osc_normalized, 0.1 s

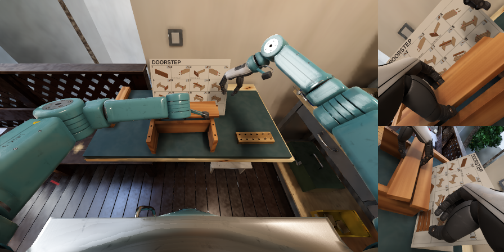R 609 -189 216, 0 0 -100, 40 92 0, 22, tips 15 28 124, 21 66 126, 4 65 125. L 528 20 170, 22 1 -98, -97 -3 -22, 46, tips 15 -16 124, 21 -77 125, 4 -78 125. Base. Head 0 52. Camera 114 0 583, 62 0 -78, 0 -100 0

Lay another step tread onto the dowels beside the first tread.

[0.000, 0.000, 0.000, 0.000, 0.000, 0.000, 0.55, 0.000, 0.000, 0.000, 0.000, 0.000, 0.000, 0.000, 0.000, 0.000, 0.000, 0.000, -0.013, 0.000, 0.000, 0.000, 0.34, 0.000, 0.000, 0.000, 0.000, 0.000, 0.000, 0.000, 0.000, 0.000, 0.000, 0.000, 0.000, 0.000, 0.000]
